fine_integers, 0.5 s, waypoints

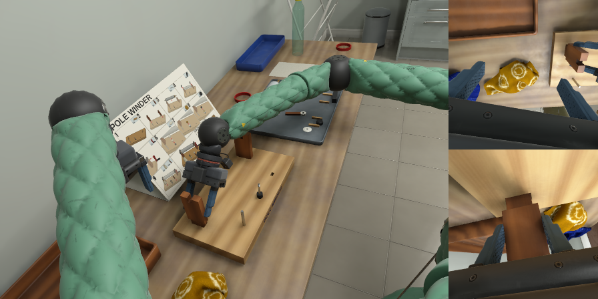R 675 416 89, -17 65 -74, -96 -27 -2, 55. L 662 583 279, 0 0 -100, 0 -100 0, 110. Base. Camera 182 702 732, 59 -50 -63, -72 -68 -13
67529,41558,8856,-20529,15492,7821,5509,66151,58286,27874,31404,13,-33,11000,0,0,0

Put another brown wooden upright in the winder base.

67736,41377,7789,-20214,15358,8383,4511,66115,58297,27891,31413,11,-27,11000,4,25,5
